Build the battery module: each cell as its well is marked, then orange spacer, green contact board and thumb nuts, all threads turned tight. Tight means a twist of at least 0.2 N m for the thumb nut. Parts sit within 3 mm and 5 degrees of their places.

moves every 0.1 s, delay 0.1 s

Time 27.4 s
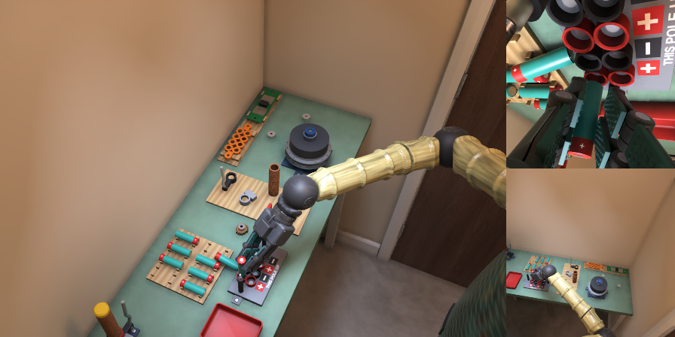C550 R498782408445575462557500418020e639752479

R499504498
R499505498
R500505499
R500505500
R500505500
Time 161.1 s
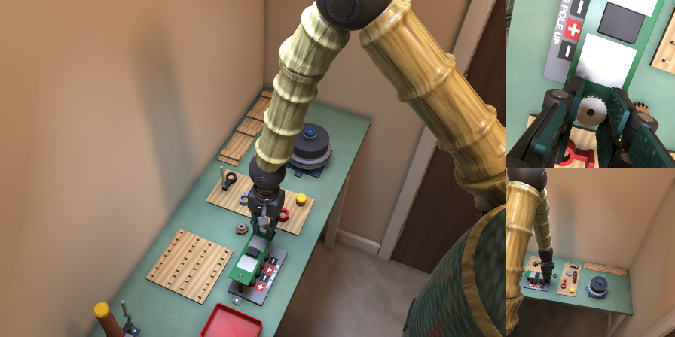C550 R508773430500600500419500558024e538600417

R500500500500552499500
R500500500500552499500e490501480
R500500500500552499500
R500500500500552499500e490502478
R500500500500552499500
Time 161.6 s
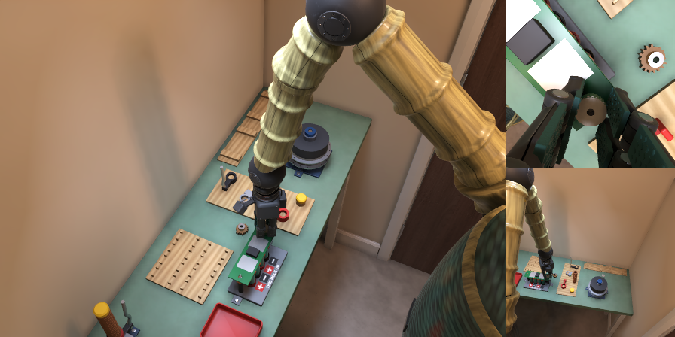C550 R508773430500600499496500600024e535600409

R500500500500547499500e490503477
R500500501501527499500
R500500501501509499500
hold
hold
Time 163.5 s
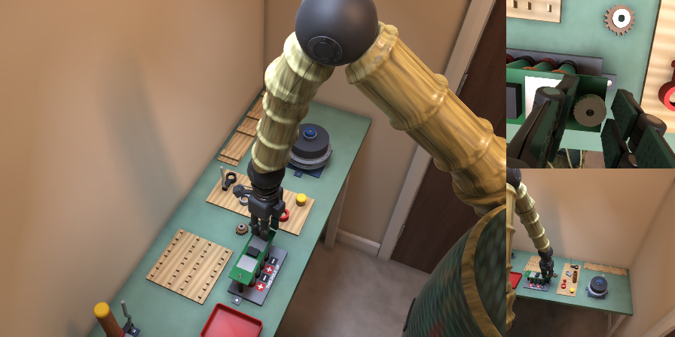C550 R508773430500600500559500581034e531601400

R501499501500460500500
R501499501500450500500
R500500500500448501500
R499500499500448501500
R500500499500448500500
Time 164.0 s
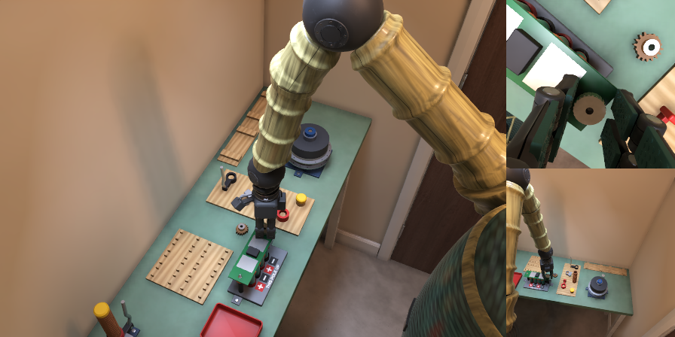C550 R508773430500600500492500600034e534600408

R500500500500448500500e509499520
R500499500500448500500
R500499500500448500500
R500500499500448500500
R500500499500448500500
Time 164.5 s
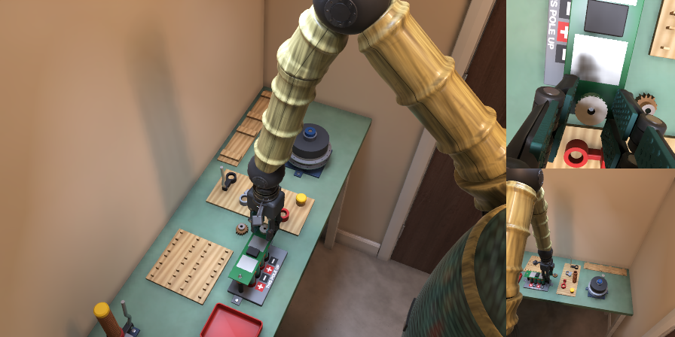C550 R508773430500600500411500547034e539600418

R500500500500448500500e511501523
R500500500499448500500
R501500500499448500500
R500500500500448501500
R500499499500449501500
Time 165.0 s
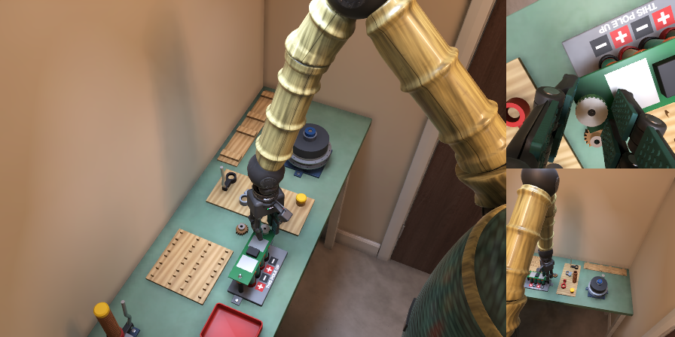C550 R509773430500600500414500449034e544601430

R500499499500449500500
R500500500500448500500
R500501501500448500500e518511533
R500500500500448500500
R500499499500448501500
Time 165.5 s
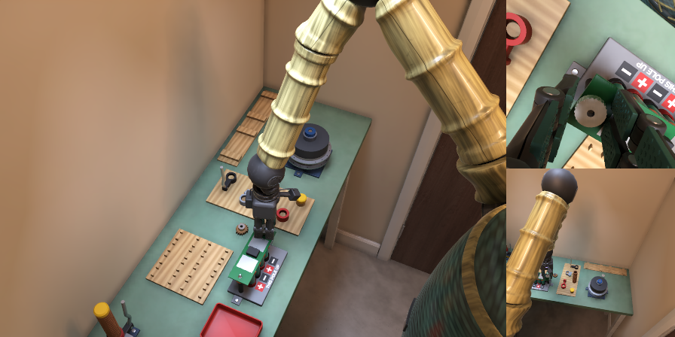C550 R509773430501600500496500400034e552604445

R500499499499448501500e520516535
R500500499500448500500e520519536
R500501500500448500500
R500500500500448500500
R500499499500448501500e515516522
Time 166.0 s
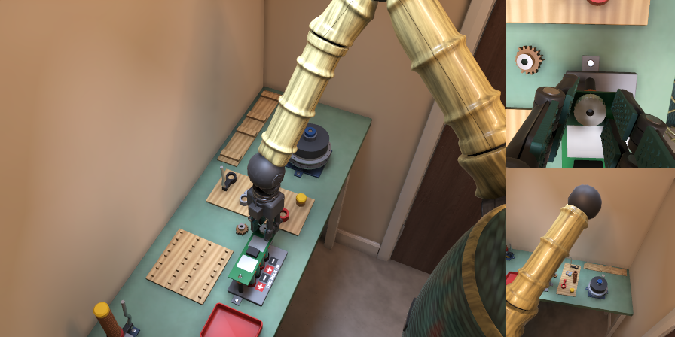C550 R509773430500600500582500443034e562613463

R500499499500448501500
R501500500500448500500
R500500500500448500500e511515517
R499500500500449500500
R500500500499450500500
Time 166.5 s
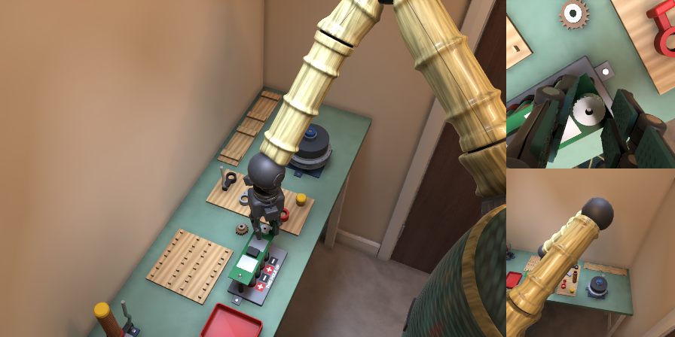C550 R509773430500600500592500539034e569621474

R500500499499450500500e509512512
R500500499500462501500
R500500500500482501500
hold
hold
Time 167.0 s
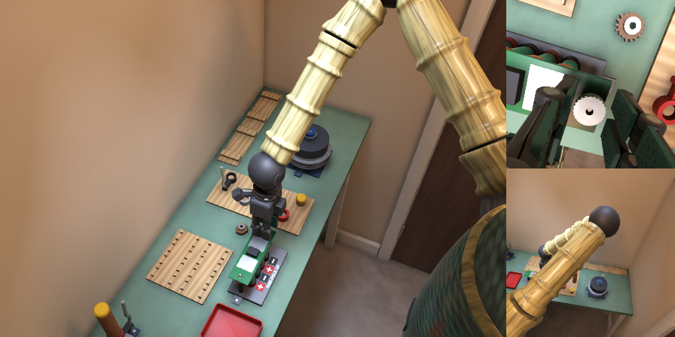C550 R509773430500600500542500591034e573626478

hold
R500500500500500500484
hold
hold
hold
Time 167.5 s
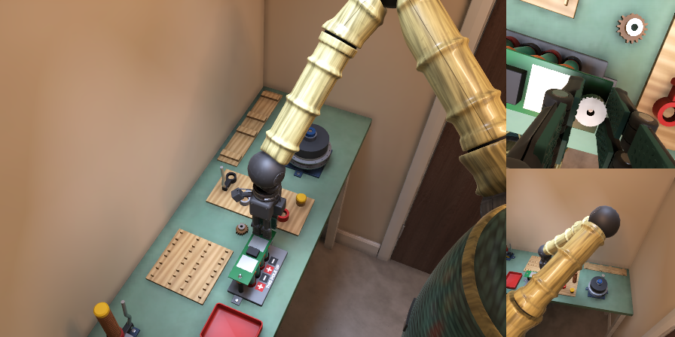C550 R508773430500600500541500591024e573626478

R501499500500512500500
R501500500500533499492e496494494
R500500500500547499500e493492491
R500500500501551499500e492490490
R500500500501551499500
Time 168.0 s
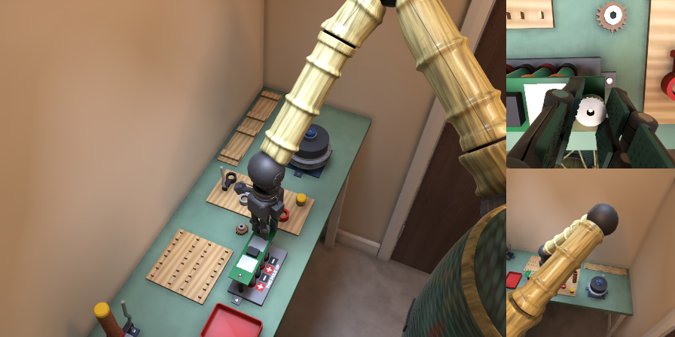C550 R508773430500600499576501566023e571624476

R501500500500551499500
R501500500500551499500e489486484
R501500500500552499500e488486482
R501500500500553499500e486485479
R501500500500554498500
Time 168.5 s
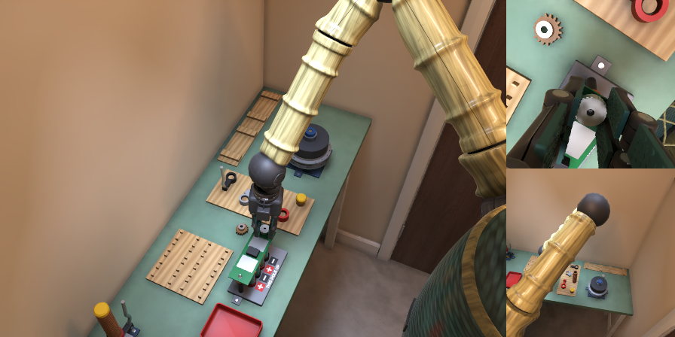C550 R508773430499600499596501473023e566616468

R500500499500554498500e482484474
R500500499500554498500
R501500500500553499500e481484469
R501500500500553499500
R501500500500553499500e480487465
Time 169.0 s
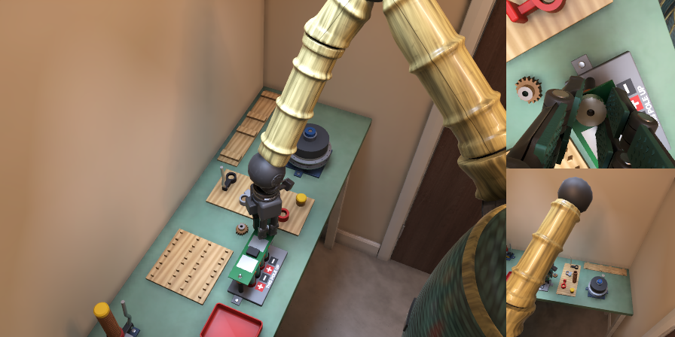C550 R508773430499600499527500404023e556607453

R501500500501554498500
R501500500501554498500e482491467
R501500500500553499500
R501500500500553499500
R501500500501553499500
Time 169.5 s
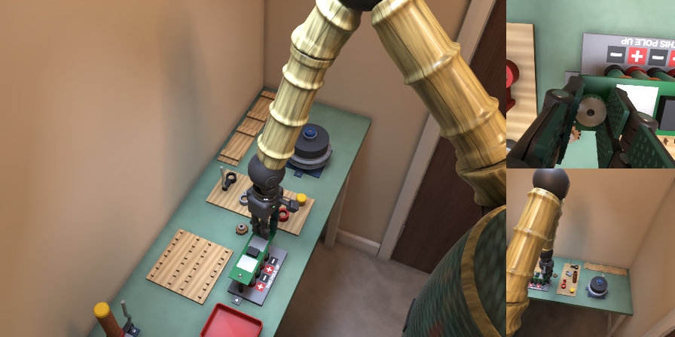C550 R508773430500600499431499428023e547602435

R501501500501553499500
R501501500501554499500
R501501500500554499500e489499481
R501501500500553499500
R501501500500553499500
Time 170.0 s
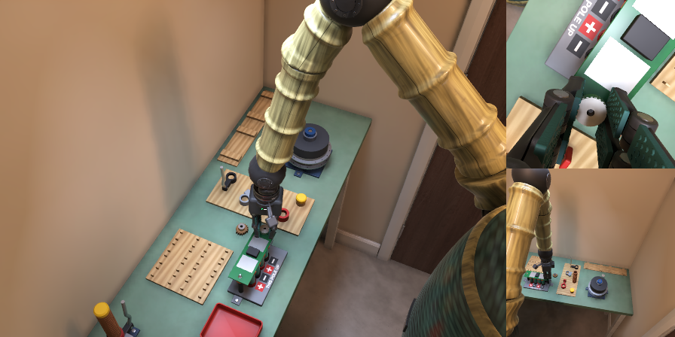C550 R508773430499600500403499522023e541600422

R501501500500553498500
R501501500500551498500
R501501500500546499500e493501486
R501501500500541500500
R501501500500536500500
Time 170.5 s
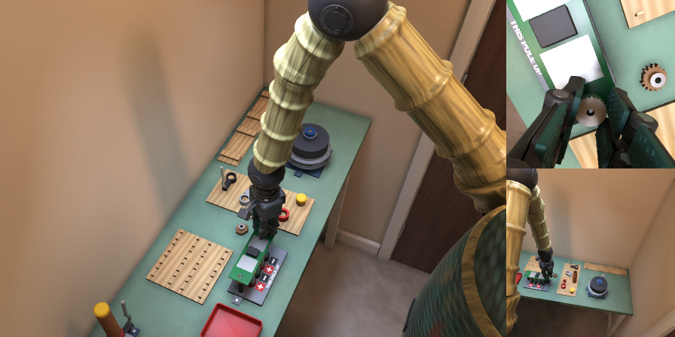C550 R508773430500600500464500593023e536600413

R501501500500532499500
R501501500500528499500
R501501500500522500500
R500500500500498500500
hold
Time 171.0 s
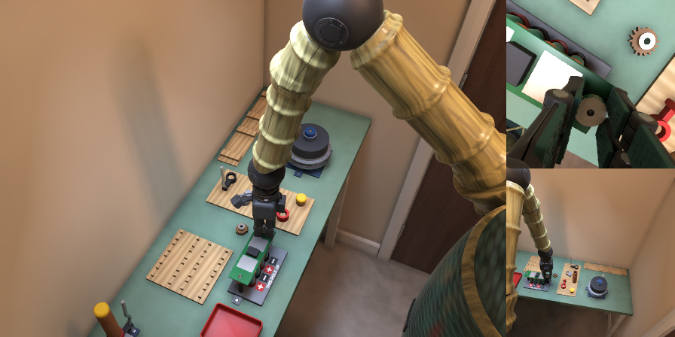C550 R508773430499600500518500598024e534600407

hold
hold
hold
R500500500500499500515
hold
hold
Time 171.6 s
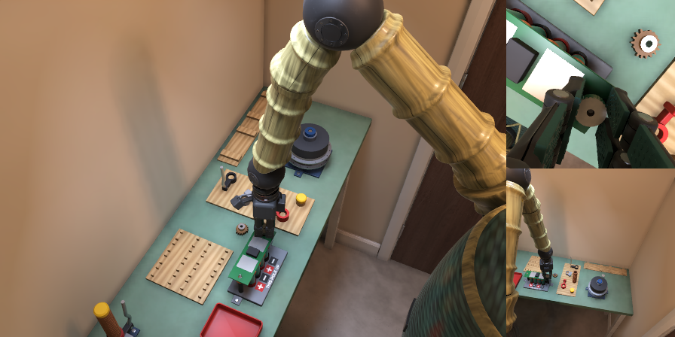C550 R508773430500600500511500599027e534600407

hold
R500499499
R500495500500499500500
R501490501
R501481504500495500500
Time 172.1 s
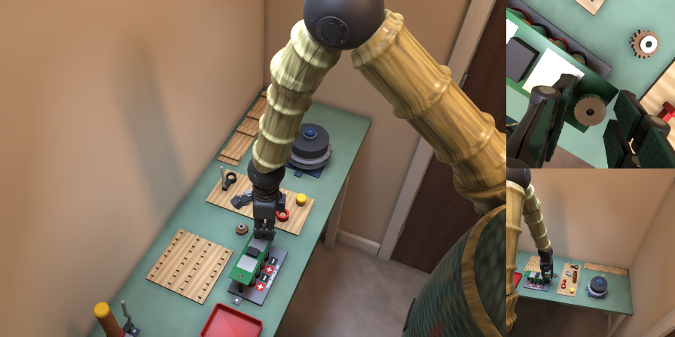C550 R508773430500600500510500599039e534600407

R501472508500489500500
R501467516500482500500
R501468526500475500508
R502476536500470500500e528487529
R503486544500468500500
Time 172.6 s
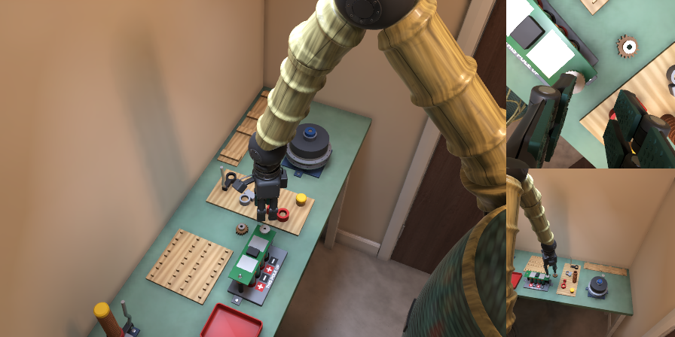C550 R509758437500600500483500599039e545589407

R504495550500467500500
R504500553500466500500
R503502553500466500500
R504503553501467500500e525514550
R504503553501467500500e528516549
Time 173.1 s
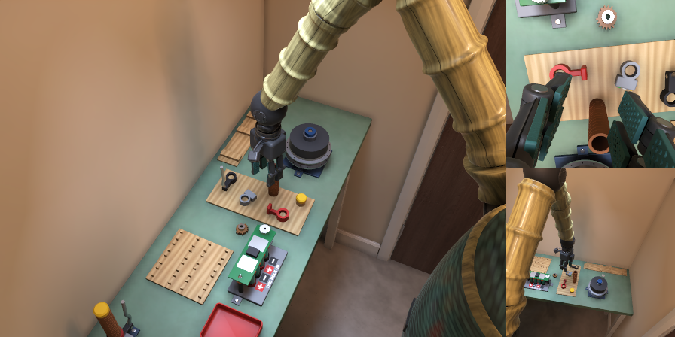C550 R510754465500600499427501569047e559591434

R503502553500467501500e529518548
R503502553500466501500e530520546
R504503553501466500500e531522544
R504503553501467500500
R504502554501467501500
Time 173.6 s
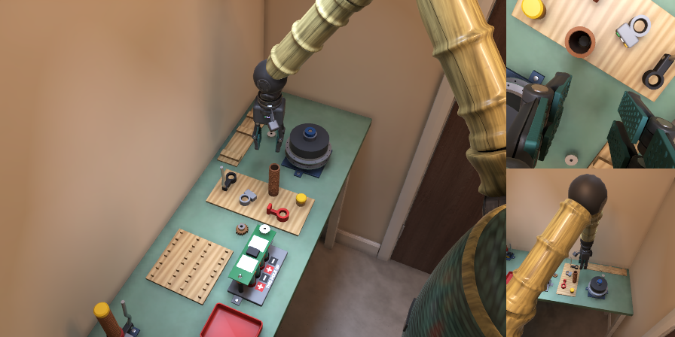C550 R513756498501600499400501504047e579605466

R503504552501466501500
R504506550501466500500
R503513546501466500500e524537534
R502521542501467501500
R502531536500468501500
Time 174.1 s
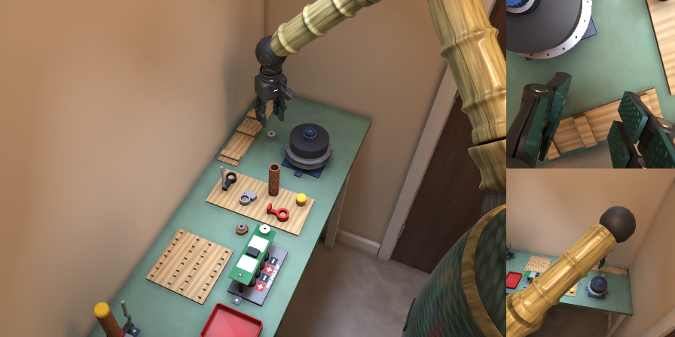C550 R515761526501600500418500442047e593625486

R502539528500469501500
R501540520501473501500
R500535514501480501500
R499525507501488501500
R499516502501494501500e498513504
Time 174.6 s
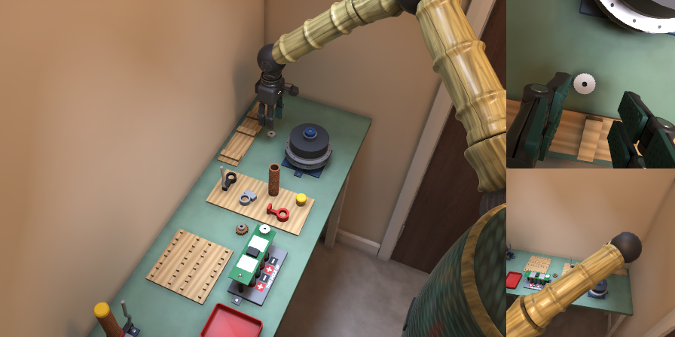C550 R516779539501600499453500412047e594642494

R498507499e500508503
hold
hold
R500499499
hold
hold
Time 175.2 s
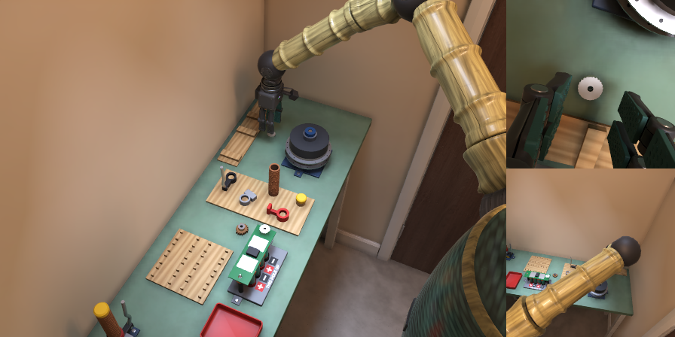C550 R516784540500600500458500409047e594646496

R499499498
hold
hold
hold
R501502500500500500496
R501505500
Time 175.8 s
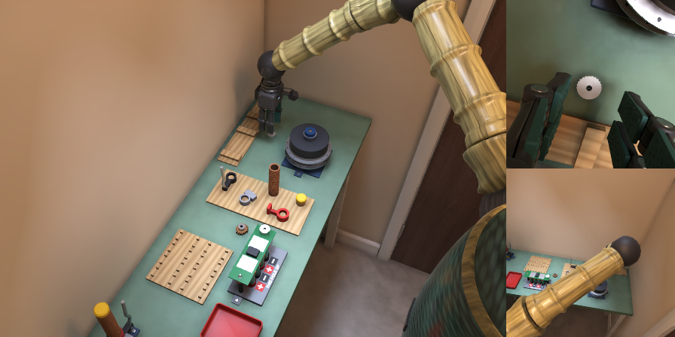C550 R515784540500600500458500409047e594646496

R502509499
R503513499
R503516499500500499500
R502516500
R501514499
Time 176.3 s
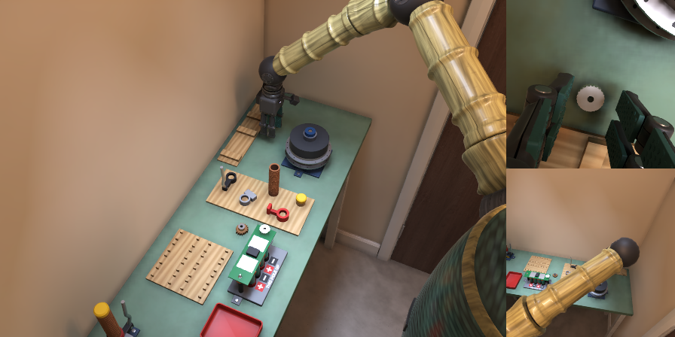C550 R517790540500600500458500409043e592649496

R501510499
R500505499
R500502499
hold
R500500500500501500475
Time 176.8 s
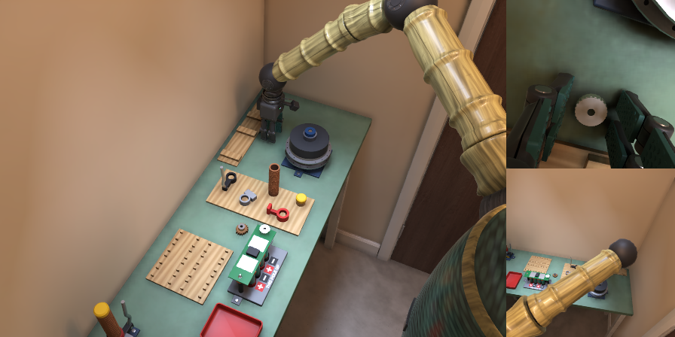C550 R517795540501600500458500409043e590652497

hold
hold
hold
hold
hold
R500494499
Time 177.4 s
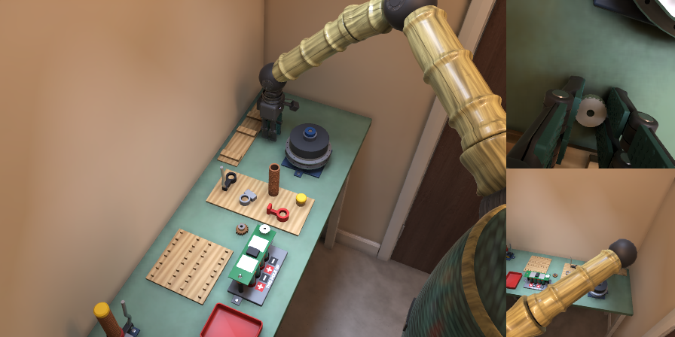C550 R517795540501600500457500410024e590653497

R500488498500499500490
R499478496500497500500
R499470493500493500500e513482498
R498462487500487500500e517478497
R497457482500482500500e519474495
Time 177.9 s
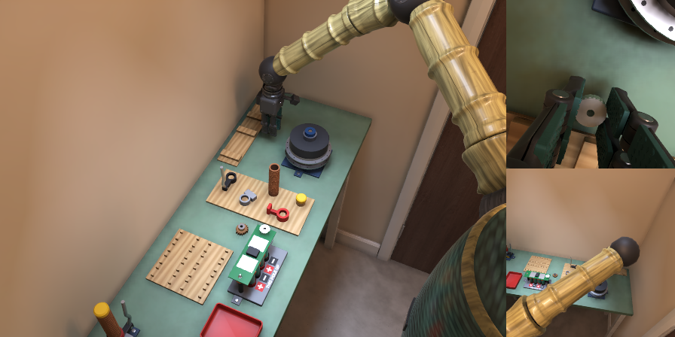C550 R517787539500600500462500408023e594647496

R497454477500477500500e520473494
R496454474500473500500e521475494
R495457471500471499500e520479494
R495461468500471499500
R494470463499471500500
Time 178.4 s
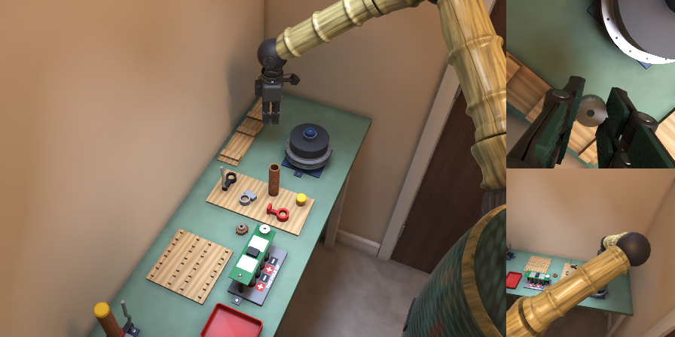C550 R515763526500600501506501400023e605633493

R493480458499471500500
R493491453500471499500e502493497
R491497449500470500500
R491501448499471500500
R492501447499471500500
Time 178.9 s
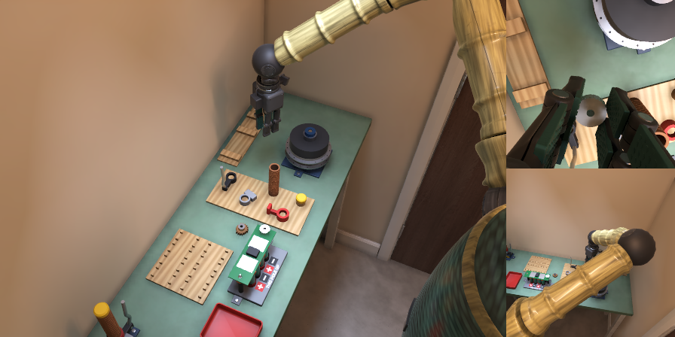C550 R511754502500600501559500419023e609626490

R492502447499471500500e489498497
R492502447500471500500e488499497
R492502447500472500500e486499497
R491502447499472500500e482498495
R491502448499471500500e479498494
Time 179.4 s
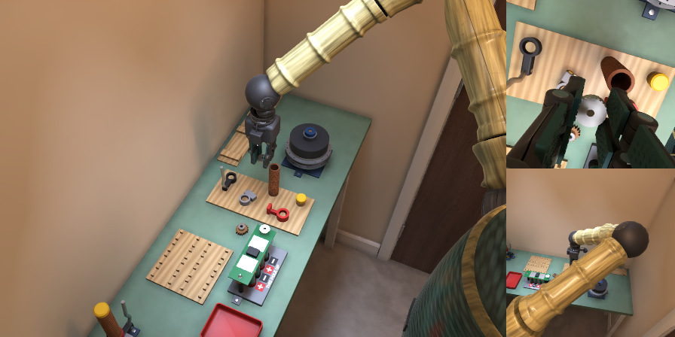C550 R507755470501600501595500467023e599623487

R492502447499471500500e477498493
R492501447499471500500e476498492
R492501448499471500500e474499491
R492502448499472500500e472500490
R491502448499472501500e471500489
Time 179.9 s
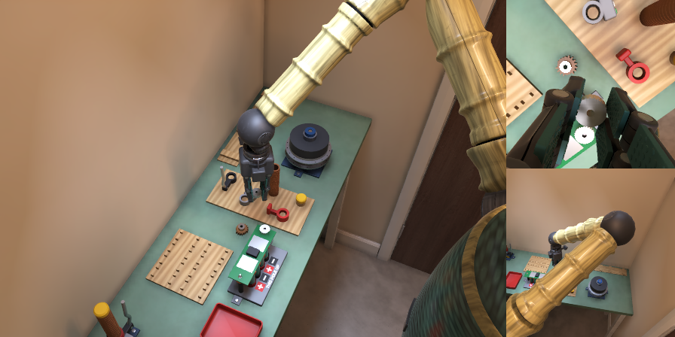C550 R503756444501600501598499518023e587622482

R492502448499471501500e469501487
R492502448500471500500e467501485
R492502447500472500500e465503483
R491502448499472500500
R492505453499474500500
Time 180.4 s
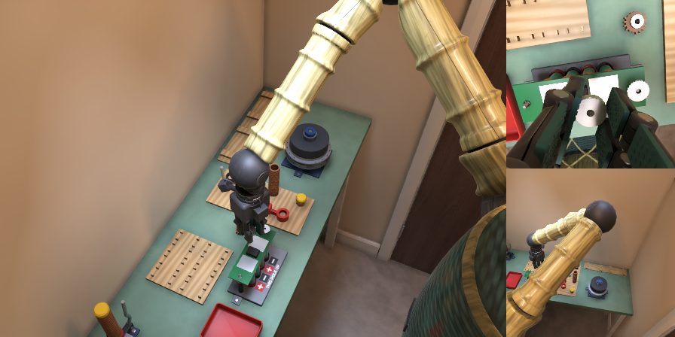C550 R498757412500600501570499571023e565622471

R494508460499478500500
R496511470499484500500e476510489
R497512481499489501500
R498511491
R500508498500499500500
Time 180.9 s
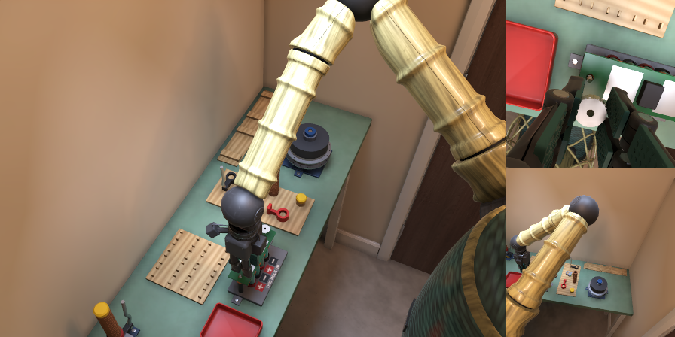C550 R495762395500600500544500590023e553626465

R500504500
R500501500500500500500
hold
hold
hold
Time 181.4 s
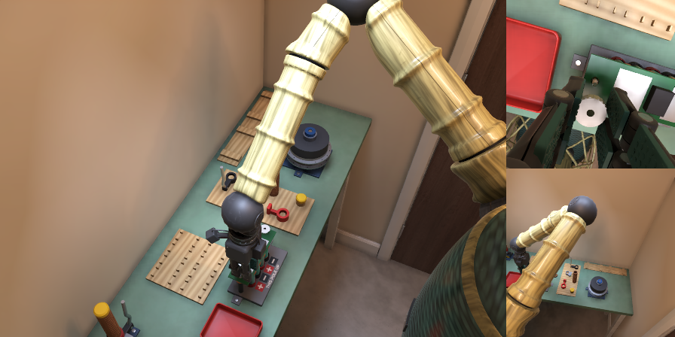C550 R495765395500600500543500590023e551627464

hold
R499500500
R499501500
R498503501
R497504501
R497504501
